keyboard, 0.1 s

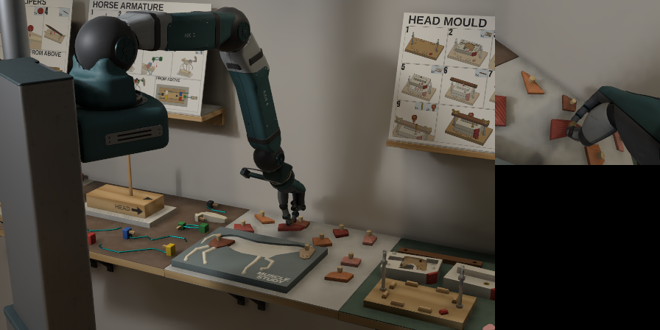R 104 773 1881, 0 100 0, 65 0 76, 1, tips 15 34 124, 16 58 125, 7 44 69. Camera 820, -1 31 95, 100 2 0

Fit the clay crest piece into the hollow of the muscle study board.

> r5 s12 x1
